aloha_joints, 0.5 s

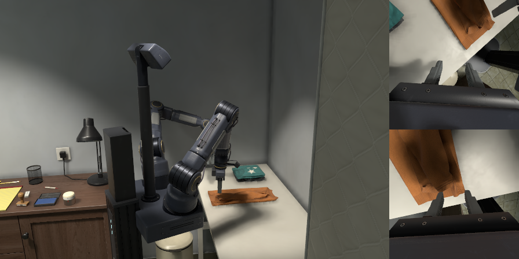R joints -30 55 7 104 -32 39 93, 372 48 850, -4 2 -100, -50 -87 0, 44. L joints 59 49 64 100 -47 68 -41, 437 265 912, -9 -36 -93, -87 -42 24, 48. Torso joints 533. Base. Camera -498 -1456 1702, 42 86 -29, 90 -44 -3
[1.036, 0.864, 1.120, 1.739, -0.816, 1.194, -0.723, 0.43, -0.516, 0.952, 0.124, 1.816, -0.566, 0.681, 1.624, 0.40, 0.533, 0.000, 0.000, 0.000]

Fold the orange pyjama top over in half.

[1.018, 0.911, 1.123, 1.821, -0.892, 1.124, -0.838, 0.44, -0.442, 0.961, 0.211, 1.807, -0.645, 0.736, 1.301, 0.40, 0.533, 0.000, 0.000, 0.000]
